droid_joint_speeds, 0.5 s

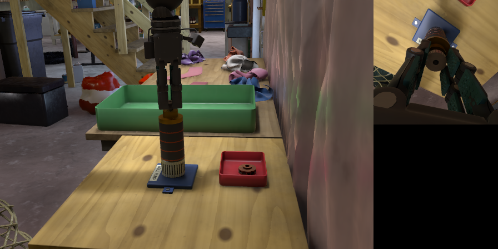R joints 156 -7 -4 99 10 -58 168, 734 -196 198, 0 0 -100, 11 -99 0, 27. Torso joints 405. Base. Camera 773 -1020 418, 0 95 -33, 100 -1 -4

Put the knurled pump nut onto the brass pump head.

[0.01, 0.18, 0.17, 0.00, -0.26, 0.02, -0.55, 0.62, -0.001, 0.000, 0.000, 0.000]
